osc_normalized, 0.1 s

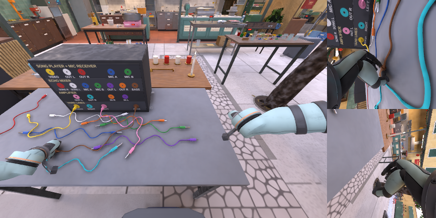R 478 -332 118, 7 -53 -85, 100 4 6, 14, tips 14 21 90, 14 58 91, 5 37 62. L 402 531 2, 5 53 -85, -100 2 -5, 4, tips 15 -26 90, 15 -49 91, 5 -36 58. Base. Head 0 35. Camera 173 1 525, 71 0 -71, 0 -100 0

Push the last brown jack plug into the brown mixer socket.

[0.000, 0.000, 0.000, 0.000, 0.000, 0.000, 0.65, 0.000, 0.000, 0.000, 0.000, 0.000, 0.000, 0.000, 0.000, 0.000, -0.001, -0.003, 0.008, 0.000, 0.000, 0.000, 1.00, 0.000, -0.007, -0.002, 0.004, 0.011, -0.005, 0.000, 0.000, 0.000, 0.000, 0.000, 0.000, 0.000, 0.000]
